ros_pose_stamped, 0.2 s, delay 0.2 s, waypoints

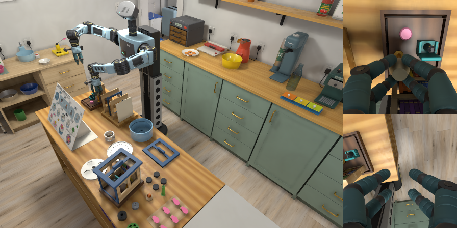R 414 -279 283, 0 -1 -100, -17 -99 1, 27, tips 19 -22 131, 19 22 131, -19 21 131, -19 -21 131. L 431 -12 115, 7 -2 -100, 4 -100 3, 6, tips 19 10 132, 19 -12 132, -19 -11 131, -19 11 132. Base. Camera 1015 1425 1100, -55 -55 -63, -73 69 4
right_pose: {position: {x: 0.4143, y: -0.2789, z: 0.2827}, orientation: {x: 0.996, y: -0.086, z: 0.000, w: 0.003}}
right_gripper: {position: 0.0273}
right_thumb: {thumb_x: 0.0187, thumb_y: -0.0218, thumb_z: 0.1309}
right_index: {index_x: 0.0186, index_y: 0.0217, index_z: 0.1308}
right_middle: {middle_x: -0.0186, middle_y: 0.0215, middle_z: 0.1307}
right_ring: {ring_x: -0.0186, ring_y: -0.0213, ring_z: 0.1308}
left_pose: {position: {x: 0.4307, y: -0.0119, z: 0.1154}, orientation: {x: 0.999, y: 0.022, z: 0.033, w: 0.012}}
left_gripper: {position: 0.0062}
left_thumb: {thumb_x: 0.0192, thumb_y: 0.0101, thumb_z: 0.1317}
left_index: {index_x: 0.0186, index_y: -0.0123, index_z: 0.1320}
left_middle: {middle_x: -0.0186, middle_y: -0.0110, middle_z: 0.1312}
left_ring: {ring_x: -0.0186, ring_y: 0.0114, ring_z: 0.1319}
base: {forward: 0.0000, left: 0.0000, turn_left: 0.000}

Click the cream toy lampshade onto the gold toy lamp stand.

right_pose: {position: {x: 0.4143, y: -0.2783, z: 0.2829}, orientation: {x: 0.996, y: -0.086, z: 0.000, w: 0.003}}
right_gripper: {position: 0.0275}
right_thumb: {thumb_x: 0.0187, thumb_y: -0.0219, thumb_z: 0.1305}
right_index: {index_x: 0.0186, index_y: 0.0225, index_z: 0.1309}
right_middle: {middle_x: -0.0186, middle_y: 0.0218, middle_z: 0.1308}
right_ring: {ring_x: -0.0186, ring_y: -0.0217, ring_z: 0.1309}
left_pose: {position: {x: 0.4301, y: -0.0114, z: 0.1112}, orientation: {x: 0.999, y: 0.022, z: 0.033, w: 0.011}}
left_gripper: {position: 0.0000}
left_thumb: {thumb_x: 0.0181, thumb_y: 0.0031, thumb_z: 0.1291}
left_index: {index_x: 0.0186, index_y: -0.0017, index_z: 0.1278}
left_middle: {middle_x: -0.0186, middle_y: 0.0012, middle_z: 0.1257}
left_ring: {ring_x: -0.0186, ring_y: -0.0021, ring_z: 0.1262}
base: {forward: -0.0001, left: 0.0002, turn_left: 0.000}
